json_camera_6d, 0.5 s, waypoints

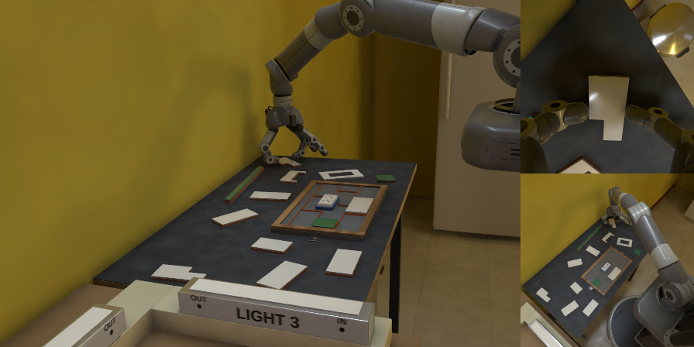R 78 -40 1690, 6 95 30, 90 -18 41, 44, tips 0 -35 158, 30 124 157, 0 33 160, -30 124 157. Base. Camera 462, -5 -96 -29
{"arm": {"position": [0.078, -0.040, 1.690], "rotation": [-0.442, -0.245, 0.863, 0.895, -0.181, 0.408], "gripper": 0.044, "thumb": [0.000, -0.035, 0.158], "index": [0.030, 0.124, 0.157], "middle": [0.000, 0.033, 0.160], "ring": [-0.030, 0.124, 0.157]}, "base": [0.000, 0.000, 0.000]}

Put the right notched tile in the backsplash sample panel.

{"arm": {"position": [0.078, -0.042, 1.689], "rotation": [-0.443, -0.245, 0.862, 0.895, -0.181, 0.408], "gripper": 0.024, "thumb": [0.000, -0.032, 0.157], "index": [0.030, 0.119, 0.162], "middle": [0.000, 0.025, 0.159], "ring": [-0.030, 0.118, 0.163]}, "base": [0.000, 0.000, 0.000]}
